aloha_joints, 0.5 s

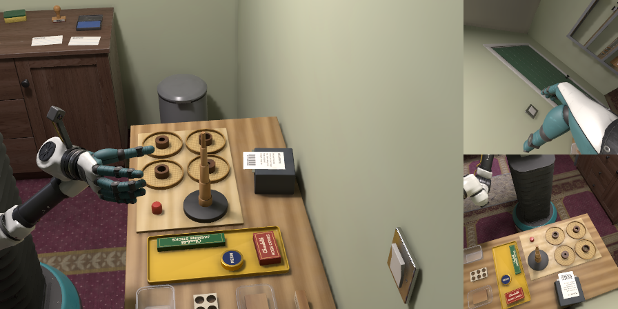R joints 32 35 101 -43 -52 140, 578 -498 425, 98 -15 15, -18 -96 23, 96, tips 15 -12 123, 21 106 124, 4 106 125, -13 107 122, -28 104 102. Torso joints 290. Base. Camera 611 -1334 1095, 12 78 -62, 99 -15 0
[0.555, 0.603, 1.758, -0.742, -0.900, 2.447, 1.00, 0.015, -0.012, 0.123, 0.021, 0.106, 0.124, 0.004, 0.106, 0.125, -0.013, 0.107, 0.122, -0.028, 0.104, 0.102, 0.290, 0.000, 0.000, 0.000]

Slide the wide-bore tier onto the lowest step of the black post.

[0.558, 0.597, 1.760, -0.744, -0.901, 2.443, 1.00, 0.015, -0.012, 0.123, 0.021, 0.106, 0.124, 0.004, 0.106, 0.125, -0.013, 0.107, 0.122, -0.028, 0.104, 0.102, 0.290, 0.014, 0.093, 0.033]
